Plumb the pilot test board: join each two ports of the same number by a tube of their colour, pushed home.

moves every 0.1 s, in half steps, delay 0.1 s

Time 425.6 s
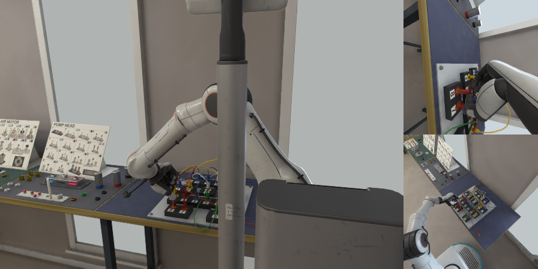C515 R469641525560578519469500595008t524546655i525588657m509562605r486556592l470556584e513530429

hold
Rt500502500i500497500
R502496498t500505500i500495500
R501496496
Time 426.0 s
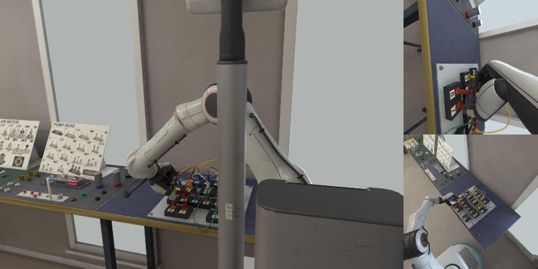C515 R469641525560578519469500595006t524547655i525587657m509562605r486557594l469555584e513531429

Rt500504500i501495500
Ri501495500
R504502499t500503500i501495500
R504506499t500503500i500494500
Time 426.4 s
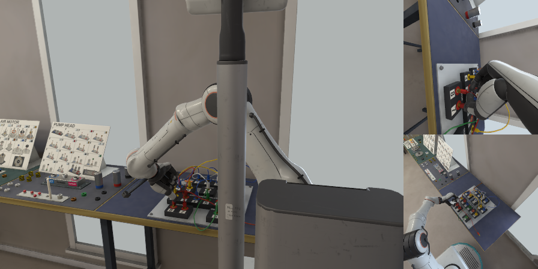C515 R469641524560578519469500595000t524552655i526581657m509562605r486557594l469555584e513530429

R502508498t500504500i500494500
R500506498t500504500i500494500
R499506496t500504500i501495499
R499510496t500505500i501494499
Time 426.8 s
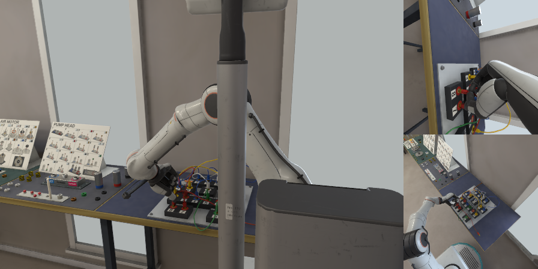C515 R469642524560578520469500595000t524555655i526576657m509562605r486557594l469555584e513531430

R501516496t500505499
R505520495t501507496i501493496m500500499r500500499
R509526494t503520488i504481488m500500496r500500496l501501497
R511530496t505531480i506472479m500500495l501501496
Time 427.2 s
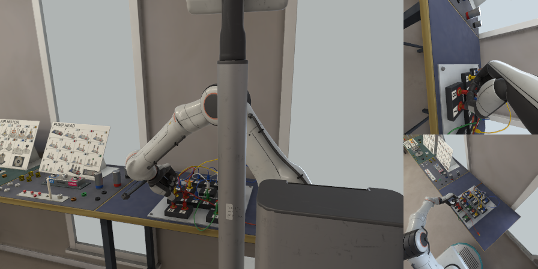C515 R469643524560578520469499595000t524556655i527574656m509562605r486557593l469555584e513531430

R511532496t505533478i507469478m500500495r500500496
R511530496i507470478m500500495r500500496l501501496
Rm500500496r500500496
Rm500500496r500501496l501501497
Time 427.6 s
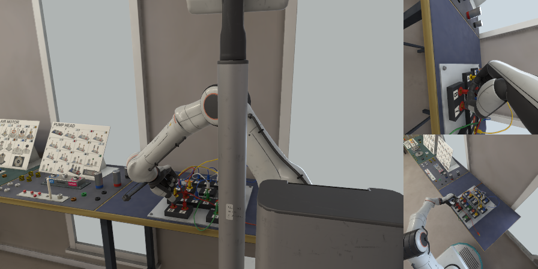C515 R469644524559578520469499595000t525558654i527574655m509562598r486557588l470557579e512531430

Rm500500496r500501496l500501497
Rm500500496r500501496l500501497
R511528494t505531480i507470479
R507518496t504522486i505480486m500500501r499500501l501499501
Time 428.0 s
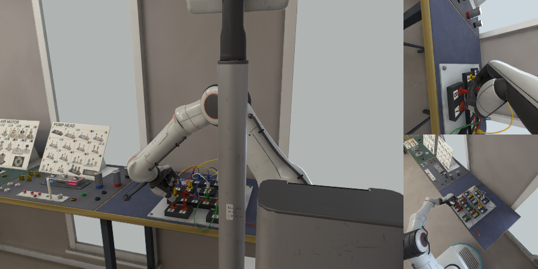C515 R469644524559578520469499595000t525558654i527574655m509562593r486558583l470558575e512531430

R505508497t501502496i501499496m500500503r500498504l500500504
R503502497t500487502i498514501m500500510r500499509l500499505
R502496500t500485502i498516502m499501507l500499503
R500494500t499484503i497516503m499501506l500499502
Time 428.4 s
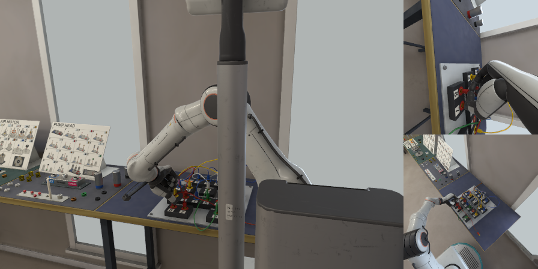C515 R469644524560578519469500595000t525552653i526581654m509562599r486556589l470557579e513531430

R500492498t500494500i499507501m500500503r500500503l500500502
R491478494504496501500t500500499i500501500m500500503l500500502
R483458489507488503500t500502500i500498500m500500502l500500502
R483446485511478504500m500500502r499501501l500500502
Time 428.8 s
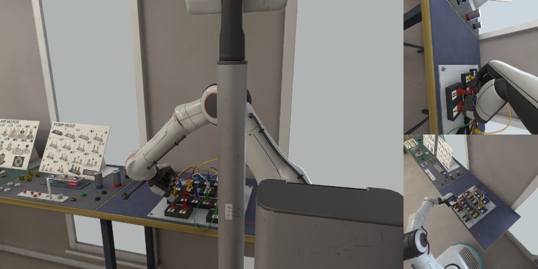C515 R467641524559578522467498594013t525543654i525592656m509562604r486556593l469557582e513531429

R486444483515470505500i500498500
R490452484516466507500l501499502
R497460484514468507500
R500478490508480507500
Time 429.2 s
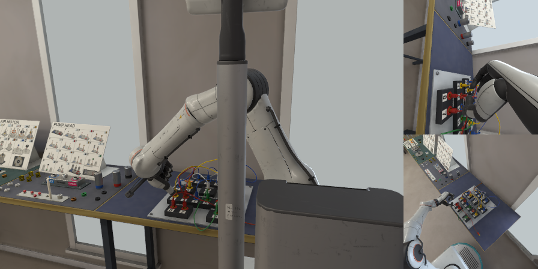C515 R464630521549576543447487584011t524544655i525590657m509562605r486557594l470556584e522523421

hold
R502500502500500500500
hold
R502496500502498500500
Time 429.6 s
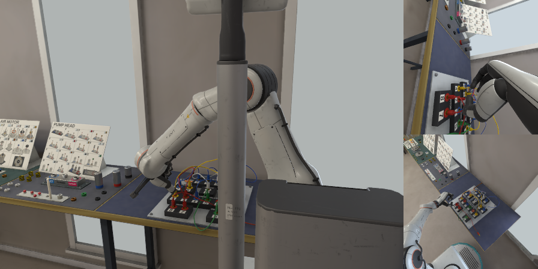C515 R463628521545576547442484580011t524544655i525590657m509562605r486557594l470556584e526520418

R503484493507486505500
R504472489510472510500
R507466486513466512500
R509468486511464512500
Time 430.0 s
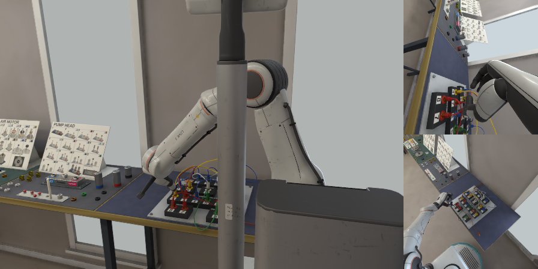C515 R463624520535574557433477570011t524544655i525590657m509562605r486557594l470556584e531518415

R509472486508466510500
R512474487506468511500
R512478489506472509500
R512482489504474509500
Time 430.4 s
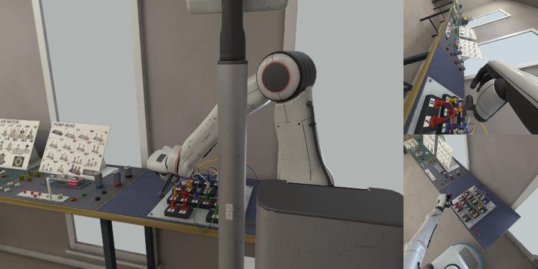C515 R463618518513572568419468550011t524544655i525590657m509562605r486557594l470556584e543514408

R512482491502476508500
R514482491502478508500
R514484491502478508500
R514486491501478506500
